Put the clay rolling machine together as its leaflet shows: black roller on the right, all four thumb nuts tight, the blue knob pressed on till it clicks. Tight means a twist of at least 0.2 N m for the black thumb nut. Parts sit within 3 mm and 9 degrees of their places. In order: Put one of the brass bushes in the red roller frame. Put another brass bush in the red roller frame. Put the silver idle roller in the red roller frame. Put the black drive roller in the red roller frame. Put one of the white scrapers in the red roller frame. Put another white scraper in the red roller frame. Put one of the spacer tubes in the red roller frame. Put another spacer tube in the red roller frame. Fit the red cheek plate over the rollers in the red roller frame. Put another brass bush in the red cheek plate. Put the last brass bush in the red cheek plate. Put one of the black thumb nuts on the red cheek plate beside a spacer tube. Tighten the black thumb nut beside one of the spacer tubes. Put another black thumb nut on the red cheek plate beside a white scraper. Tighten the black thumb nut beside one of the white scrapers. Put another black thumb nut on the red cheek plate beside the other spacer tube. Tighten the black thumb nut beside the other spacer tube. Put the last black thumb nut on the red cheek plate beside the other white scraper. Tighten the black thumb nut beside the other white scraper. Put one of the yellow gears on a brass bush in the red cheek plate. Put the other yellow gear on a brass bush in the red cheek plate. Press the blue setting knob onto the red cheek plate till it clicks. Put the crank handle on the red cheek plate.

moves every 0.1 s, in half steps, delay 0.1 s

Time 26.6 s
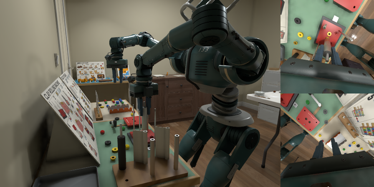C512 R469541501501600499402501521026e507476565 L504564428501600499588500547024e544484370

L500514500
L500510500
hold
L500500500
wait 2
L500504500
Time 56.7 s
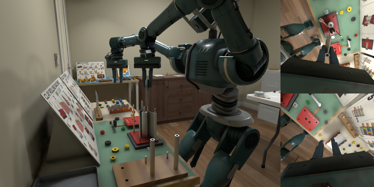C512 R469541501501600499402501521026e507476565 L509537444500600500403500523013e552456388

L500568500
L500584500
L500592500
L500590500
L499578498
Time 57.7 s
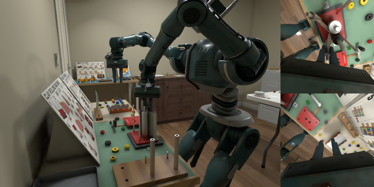C512 R469541501501600499402501521026e507476565 L508568444500600500403500523013e539467394

hold
L500502500500500500510
L500502500500500500509
hold
L500500500
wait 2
L500482500500500500506
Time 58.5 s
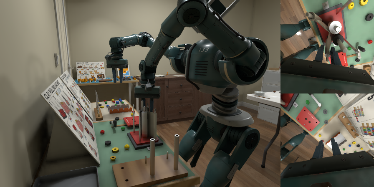C512 R469541501501600499402501521026e507476565 L508569444500600499403500523022e539467394

L500462500
L499434498
L498412494500502500500
L499406477500510500500
L499418455500518500500
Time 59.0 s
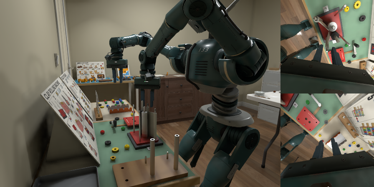C512 R469541501501600499402501521026e507476565 L508553443500600499403500524028e547460388

L500444426500528500500
L500474405501536497500
L501498392499542498500
L501514389500544500500
L502520386500546500500e547536429
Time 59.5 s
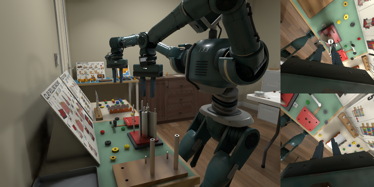C512 R469541501501600499402501521026e507476565 L508544420500600500415500553028e560465368

L500522387499544498500e546548432
L500524387498544501500e546560432
L500524387500544500500e547560440
L499522386500544500500e547562448
L500524390498544501500e542556458
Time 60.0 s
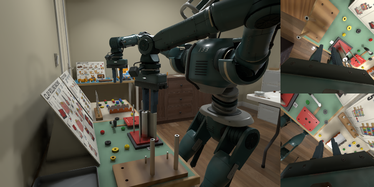C512 R469541501501600499402501521026e507476565 L509549390500600501443499582028e573480351

L500524402498540501500
L500524419497532499500
L499520448499520498500
L500516474500512500500
L501508490
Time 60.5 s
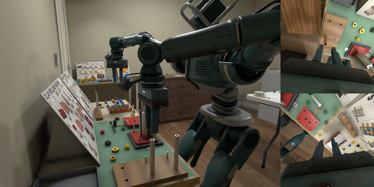C512 R469541501501600499402501521026e507476565 L509555369501600501468499595028e579487346

hold
hold
hold
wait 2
L499508503
L501518502
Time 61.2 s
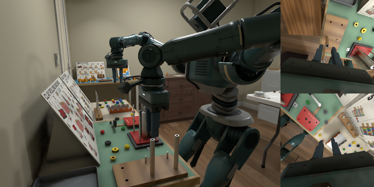C512 R469541501501600499402501521026e507476565 L509556368500600501469499595028e579488346

L500530500
L500538500
L500544500e491528497
L500544500e492532495
L501536497e498520497
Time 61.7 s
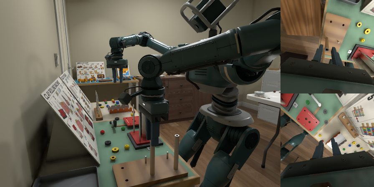C512 R469541501501600499402501521026e507476565 L509566369501600501469500595028e577493345

L500524500
hold
hold
hold
L500500500500500500472
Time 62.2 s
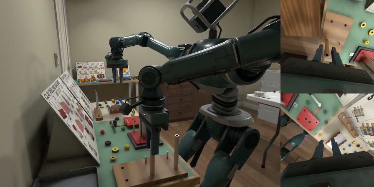C512 R469541501501600499402501521026e507476565 L509570369500600501469500595028e577494345

hold
hold
hold
hold
hold
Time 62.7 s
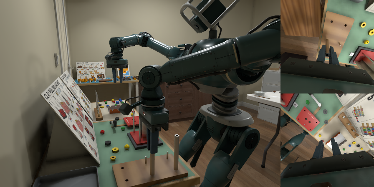C512 R469541501501600499402501521026e507476565 L509570369501600500469500595013e577494345

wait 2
L500484500
L500464500
L499438503500502500500
L497420507500504500500
L494412523500514500500
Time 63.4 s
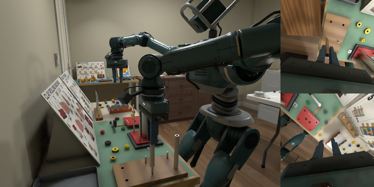C512 R469541501501600499402501521026e507476565 L508558369500600500471500596013e579491345

L492420543499526498500
L487430568499542498500e471462521
L484440582500550500500e461462528
L483444590500554500500e456464531
L483446590502554499500e454468535
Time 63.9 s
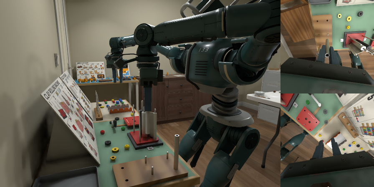C512 R469541501501600499402501521026e507476565 L505539387500600499508500600013e571481351

L483446590502554499500
L483446590501554502500
L484450592501556502500
L485462586500552500500
L487486571502544499500
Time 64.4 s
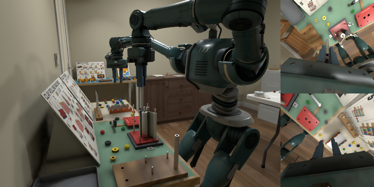C512 R469541501501600499402501521026e507476565 L501526411500600500556500583013e558474363

L490508550502530499500
L494518528500516500500
L498518511500506500500
L501512502
L502506499501500502500
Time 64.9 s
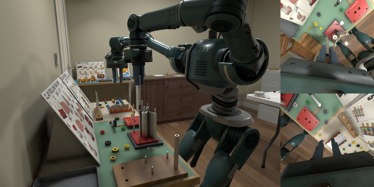C512 R469541501501600499402501521026e507476565 L499529418501600500567499574013e553475366

hold
L500500500500500500500
hold
hold
L499502498
L499506498e501496502
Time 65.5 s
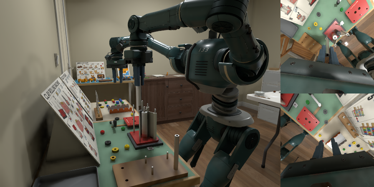C512 R469541501501600499402501521026e507476565 L500530418501600500567500574013e553476366

L499514498
L499518498
L499522498
L500520500
L500516500
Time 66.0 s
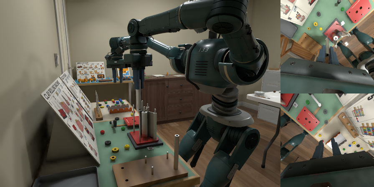C512 R469541501501600499402501521026e507476565 L499534418501600500567499574013e553477365

L500510500
L500506500
hold
hold
hold
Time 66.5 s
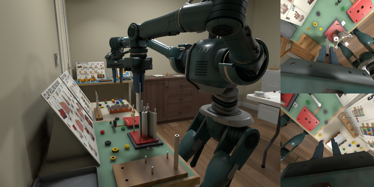C512 R469541501501600499402501521026e507476565 L499536418501600500567500574013e553478365

L500516500
L500536500
L500560500
L500576500
L500584500
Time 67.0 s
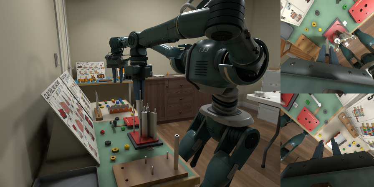C512 R469541501501600499402501521026e507476565 L499548418501600500567499574013e551483364

L500584500e487530499
L500582500
L500572500
L500552500
L500528500
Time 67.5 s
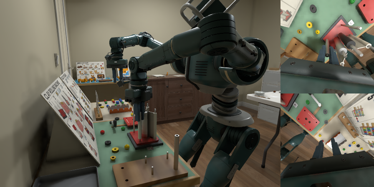C512 R469541501501600499402501521026e507476565 L499567418501600500567499574013e547491364

L500510500
hold
hold
L500502500500500500510
L500502500500500500509
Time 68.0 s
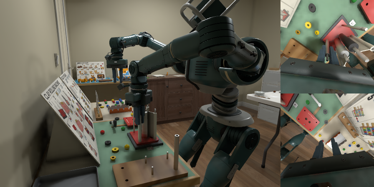C512 R469541501501600499402501521026e507476565 L499568418501600500567500574018e547491364

hold
hold
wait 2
L500480500500500500506
L500458500
L499428498
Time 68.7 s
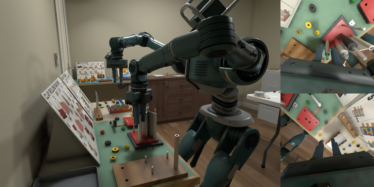C512 R469541501501600499402501521026e507476565 L499564418501600500567500574028e548490364

L501410494500498500500
L513416480500494500500e533460485
L528440458500490500500e548470471
L546472432500484500500
L558500414501480497500
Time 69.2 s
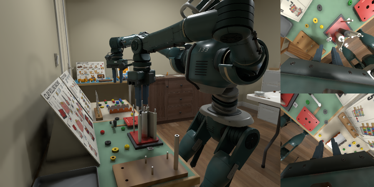C512 R469541501501600499402501521026e507476565 L505547409500600500562500579028e559482358

L563514406501478497500
L564514403500478500500
L564514403500478500500
L562516405499478498500e600528463
L553522420499482498500
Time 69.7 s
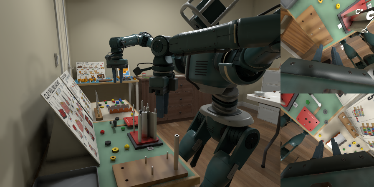C512 R469541501501600499402501521026e507476565 L522551384500600501544499590028e585490344

L542526437499486498500
L525528462499492498500
L511522483
L502512496
hold
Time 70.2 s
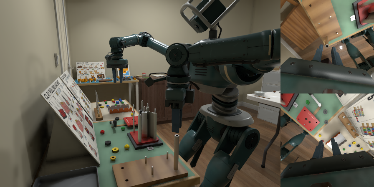C512 R469541501501600499402501521026e507476565 L528556375501600501539499592028e594495341

L500500500498498501500
hold
L500500500500500500500
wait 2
L500508500
L500518500
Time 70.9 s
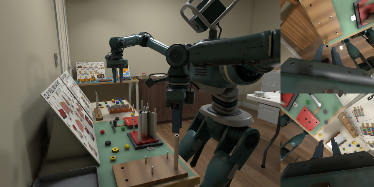C512 R469541501501600499402501521026e507476565 L528556375501600500538499592028e594495341

L502528499
L502536499
L502544499
L499544498
L499534498
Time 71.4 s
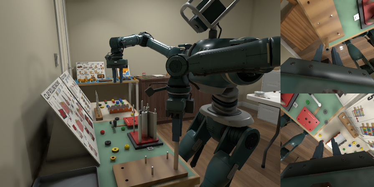C512 R469541501501600499402501521026e507476565 L528566374501600500538499592028e593498341

L500522500
L500512500
hold
hold
hold
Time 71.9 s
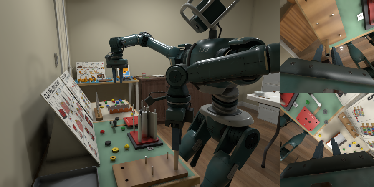C512 R469541501501600499402501521026e507476565 L528570374501600500538499593028e593499341

L501498502500500500472
hold
L500500500
hold
hold
hold
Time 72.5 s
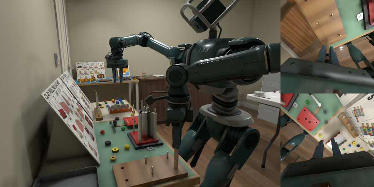C512 R469541501501600499402501521026e507476565 L528570374501600500538499593013e593499341

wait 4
L500502500
hold
hold
L500482500
L498456501e504482502
L495424503
L493404512500502500500
L481408534500508500500
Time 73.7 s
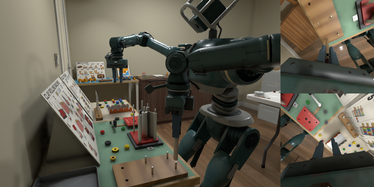C512 R469541501501600499402501521026e507476565 L527556375500600500538499592013e594495341

L466424558499514498500
L457436576499518498500e425446528
L452442587500520500500e420446535
L452444591501522502500e420448543
L452446591503522501500e422454549
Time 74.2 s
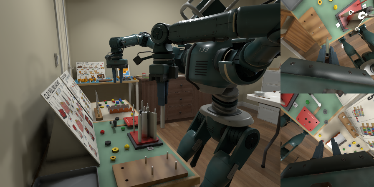C512 R469541501501600499402501521026e507476565 L516538395501600500553500585013e575481349

L451446589501520502500e425458554
L451446589500520500500e428460562
L449450591500520500500
L449458593501522502500
L448476596501522502500
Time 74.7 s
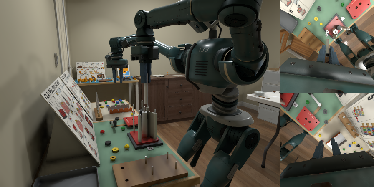C512 R469541501501600499402501521026e507476565 L503524419501600500568500573013e556472366

L448492596500522500500
L455512584500520500500
L464526569501516502500
L479532538501510502500e475508531
L492526513
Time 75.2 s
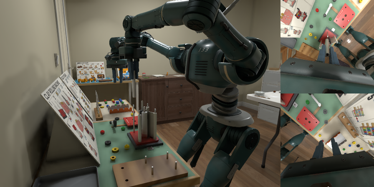C512 R469541501501600499402501521026e507476565 L493528439501600500579499561013e541473382

L498514501
hold
hold
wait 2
L501502497
L501506497
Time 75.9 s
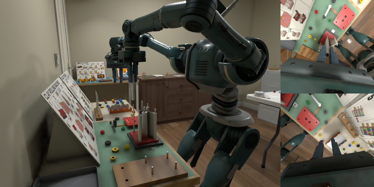C512 R469541501501600499402501521026e507476565 L493529439501600500579500561013e541473382

L500516500
L500522500502500499500
L500524500
L499520498
L500516500
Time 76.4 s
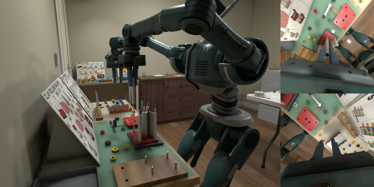C512 R469541501501600499402501521026e507476565 L493535439501600501579499561013e540475381

L500510500
L500506500
hold
hold
hold
L500516500
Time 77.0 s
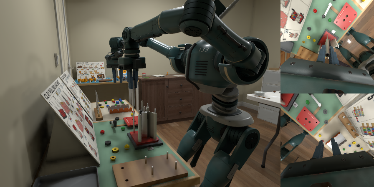C512 R469541501501600499402501521026e507476565 L492536439501600500579499561013e540476381

L500536500
L500560500
L500576500
L500584500
L500584500
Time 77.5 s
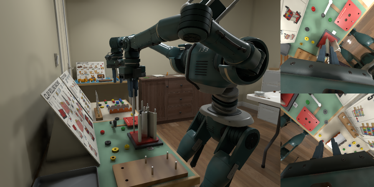C512 R469541501501600499402501521026e507476565 L493550439501600500579499561013e537483381

L500580500e488530503
L500572500
L500552500
L500528500
L500510500
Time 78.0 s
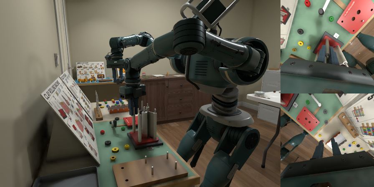C512 R469541501501600499402501521026e507476565 L492568439501600500579499561013e534490381

L500504500
hold
hold
L500504500500500500510
L500504500500500500509
hold
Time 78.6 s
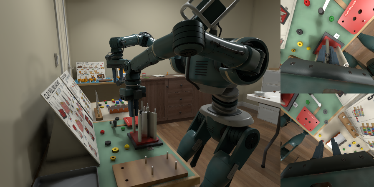C512 R469541501501600499402501521026e507476565 L492569439501600500579499561022e534491381

hold
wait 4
L500498500
hold
hold
hold
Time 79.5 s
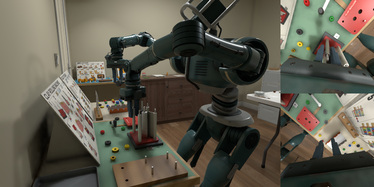C512 R469541501501600499402501521026e507476565 L493568439501600500579499561022e534490381

R500500500500500500540 L500484500
R502502499500500500540 L500464500
R507512493500496500540 L500436500
R513526484500490500540 L499414496500498500500
R526548471500482500540 L502408482500492500500
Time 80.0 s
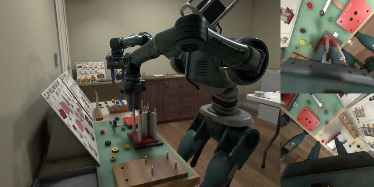C512 R470543499501600499402501518056e506476564 L492556439501600501579499561022e537485380

R539568460500474500540 L509416463500486500500
R546580453501470502540e475512466 L519440437500478500500
R548582449500470500536e473512458 L523462415500472500500
R548582449500470500500 L526484401500466500500
R549586451500468500500 L526492394499464498500
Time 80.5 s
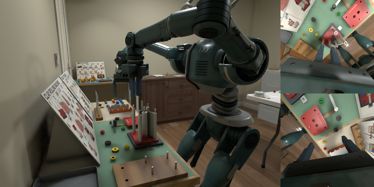C512 R482563487501600500400501492101e499481555 L497542421500600501564499577022e550478367

R546582453500470500500 L528496393499462498500e569500441
R543574455500472500500 L530498392499462498500e571502444
R533556466498478501500 L528498393500462500500e570510450
R523536477497486499500 L528498393499464498500e570514454
R511518488499494498500 L528496393499464498500e569516460
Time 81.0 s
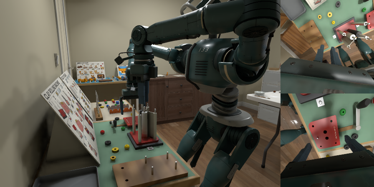C512 R492580478501600500405501470110e493487542 L505541393500600501534499594022e568480353

R502504496500498500500 L528496393499462498500e567518463
L528498393500462500500e561520469
L529498395500464500500e560518475
L529498398499464498500
L525496407499466498500
